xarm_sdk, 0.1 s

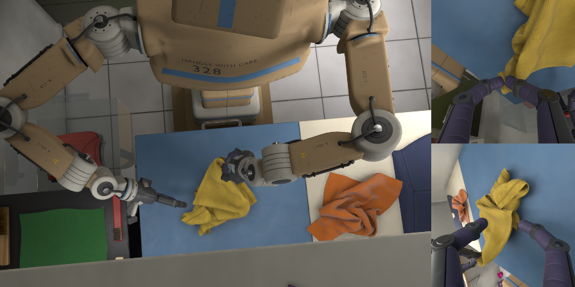R 426 -186 919, 29 71 -64, -24 -59 -77, 43, tips 0 -30 146, 0 30 146. L 324 -29 925, -19 -32 -93, 85 -52 1, 0, tips 0 9 144, 0 -5 143. Base. Camera 395 -70 1972, -12 1 -99, 8 100 0
right.set_servo_cartesian([426.0, -185.7, 919.3, -129.8, 0.1, -22.3])
right.set_gripper_position(291)
right.move_thumb(0.0, -30.3, 146.0)
right.move_index(0.0, 29.5, 146.1)
left.set_servo_cartesian([324.0, -29.1, 925.0, 179.6, 22.0, 58.6])
left.set_gripper_position(0)
left.move_thumb(0.0, 9.4, 143.9)
left.move_index(0.0, -5.0, 143.1)
base.move(0.0, 0.0, 0.0)

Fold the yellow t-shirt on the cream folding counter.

right.set_servo_cartesian([426.0, -185.8, 919.3, -129.9, 0.1, -22.4])
right.set_gripper_position(294)
right.move_thumb(0.0, -30.5, 146.1)
right.move_index(0.0, 29.8, 146.2)
left.set_servo_cartesian([322.5, -15.9, 950.8, 179.7, 22.0, 59.1])
left.move_thumb(0.0, -17.6, 126.9)
left.move_index(0.0, 29.8, 117.2)
base.move(0.2, 0.0, 0.0)
